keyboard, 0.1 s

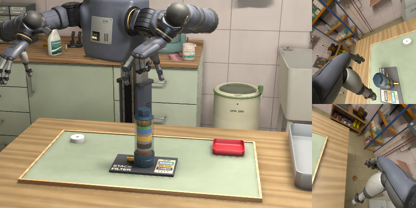R -509 452 1604, 0 100 0, -58 0 -81, 96, tips 15 -12 123, 21 106 124, 4 106 125, -13 107 122, -28 104 102. L -37 383 1352, 0 100 0, 95 0 31, 96, tips 15 10 124, 23 -101 125, 6 -104 125, -10 -40 66, -21 -39 60. Base. Camera 693, 0 33 95, 100 0 0

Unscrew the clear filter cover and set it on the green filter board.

L> f11 e2 x21 thumb 0 -3 0 index 0 2 0 middle 0 2 0
